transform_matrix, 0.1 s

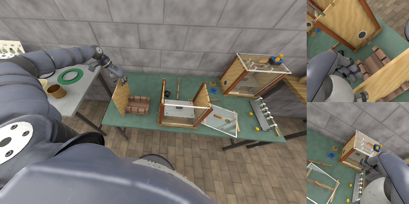R 497 -355 1382, 0 0 -100, 100 0 0, 96, tips 15 -12 123, 21 106 124, 4 106 125, -13 107 122, -28 104 102. L 497 423 1011, -3 13 -99, -18 97 13, 24, tips 15 -27 125, 22 -66 126, 4 -66 125, -12 -67 122, -28 -69 110. Base. Head 21 56. Camera 116 25 1528, 52 20 -83, 36 -93 0
right matrix: 0.000 1.000 0.000 0.497 1.000 0.000 0.000 -0.355 0.000 0.000 -1.000 1.382; gripper: 0.096; thumb: 0.015 -0.012 0.123; index: 0.021 0.106 0.124; middle: 0.004 0.106 0.125; ring: -0.013 0.107 0.122; little: -0.028 0.104 0.102
left matrix: -0.983 -0.184 -0.026 0.497 -0.185 0.974 0.132 0.423 0.001 0.135 -0.991 1.011; gripper: 0.024; thumb: 0.015 -0.027 0.125; index: 0.022 -0.066 0.126; middle: 0.004 -0.066 0.125; ring: -0.012 -0.067 0.122; little: -0.028 -0.069 0.110
base: 0.000 0.000 0.000
head: 0.365 0.985

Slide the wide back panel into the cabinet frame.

left matrix: -0.983 -0.185 -0.024 0.498 -0.186 0.973 0.133 0.423 -0.001 0.135 -0.991 0.981; ring: -0.012 -0.066 0.122
head: 0.363 0.984
